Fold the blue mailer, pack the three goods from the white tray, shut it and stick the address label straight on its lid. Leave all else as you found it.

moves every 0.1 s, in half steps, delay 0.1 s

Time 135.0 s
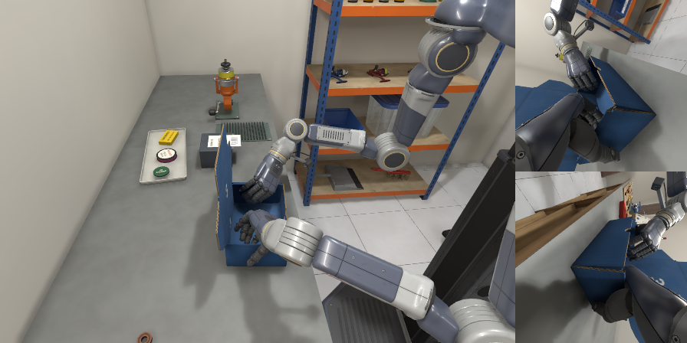C538 R493650408432573503498502400004t517535625i520554624m504554625r487554622l472553609e600624430 L494645361450586510493508401034t518500625i521451623m504450622r488449618l468434613e580615293

L497512486491494507500e510504498
L498512484491494507500i499504498
L497512481491494507500i499503499
L498510484493496506500
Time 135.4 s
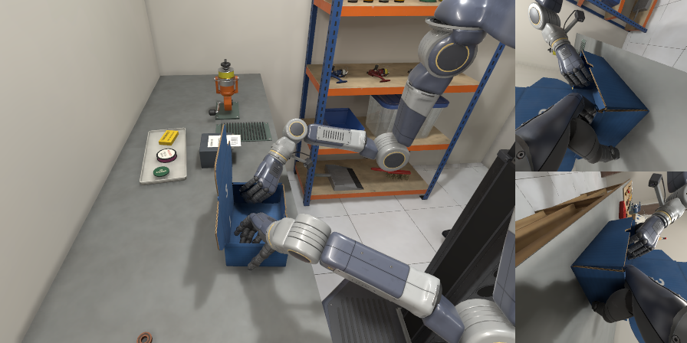C538 R493650408432573503498502400004t517535625i520554624m504554625r487554622l472553609e600624430 L494647359445583501498500400034t519498625i521449623m504450622r488449618l468434613e583617293

Lm501500499
hold
Li500505498m501501498
Li500504498
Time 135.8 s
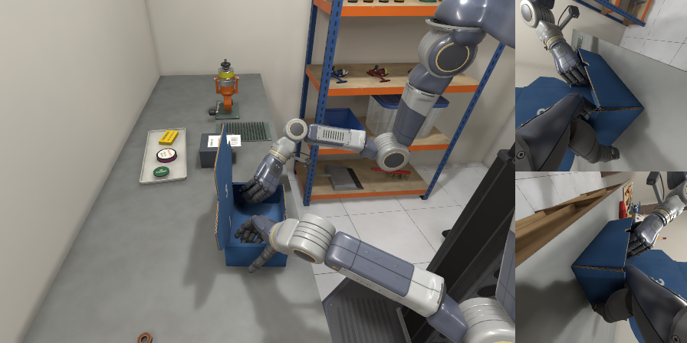C538 R493650408432573503498502400004t517535625i520554624m504554625r487554622l472553609e600624430 L494648358442582498500498400035t519498625i520448623m505449622r488449618l468434613e585617294

L496504490502502501500t496496500i501495502m499494504r499499503l505513496
L495504487508506506500m499493504
L496504485512510507500t497495500i501496502r499500502l503509497
L497502488515510506500t499492500r500499501
